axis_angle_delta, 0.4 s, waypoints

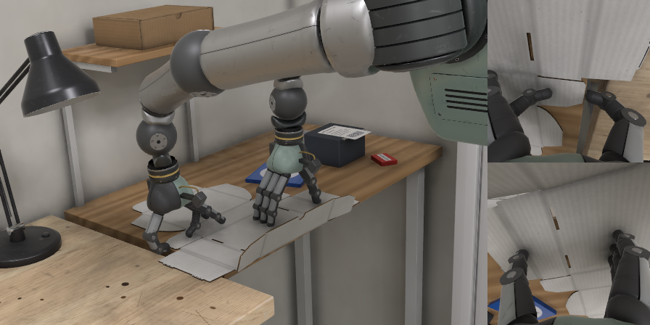R 564 -139 17, 2 0 -100, 19 98 0, 126, tips 0 -76 144, 23 74 146, 0 74 147, -23 74 146. L 659 105 1, -1 -11 -99, 5 99 -11, 47, tips 0 34 129, 23 -102 129, 0 -32 130, -23 -102 129. Base. Camera -353 1012 616, 64 -70 -32, -75 -66 -6

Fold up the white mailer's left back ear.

right position: -0.3 -0.2 -0.9; rotation: -0.79 0.19 0.58 1.5; gripper: 11.7; thumb: 0.0 0.4 0.2; index: 0.0 -1.3 0.4; middle: 0.0 -0.2 0.1; ring: 0.0 0.0 0.1
left position: 0.0 -1.0 1.0; rotation: -0.36 -0.23 -0.90 0.1; gripper: 4.7; thumb: 0.0 0.1 0.0; index: 0.0 0.0 0.0; middle: 0.0 0.0 0.1; ring: 0.0 0.0 0.0
base: 0.0 0.0 0.0
